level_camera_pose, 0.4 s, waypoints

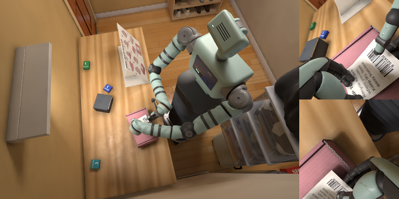R -38 1189 339, -82 46 -34, 43 89 18, 17, tips 13 25 104, 17 54 106, 4 55 105. L -112 1203 291, 13 97 -19, 55 -23 -80, 28, tips 13 -20 104, 18 -60 106, 3 -60 106. Base. Camera 1300, -2 93 38, 100 2 0
R491797335418546466543589518017t500500500i500500500m500500500 L472801323513597481555477420028t500500500i500500500m500500500 B500500500

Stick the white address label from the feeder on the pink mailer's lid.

R495797337418547466543588518015t500499500i500500499m499498499 L472802323514597480555476420034i501492501m500496502
